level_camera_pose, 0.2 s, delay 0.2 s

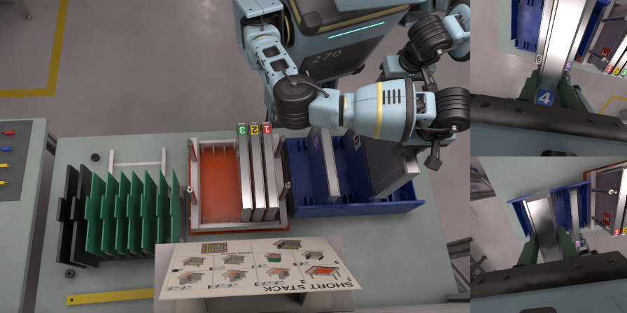R 430 855 354, 0 100 0, -100 0 -5, 35. L 421 855 530, 0 100 0, -100 0 -5, 35. Base. Camera 2119, 1 93 37, 100 -1 0
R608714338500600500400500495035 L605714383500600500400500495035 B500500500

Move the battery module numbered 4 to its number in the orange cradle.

R607712339500600501400500494000 L605712383500600500400500495000 B483438500
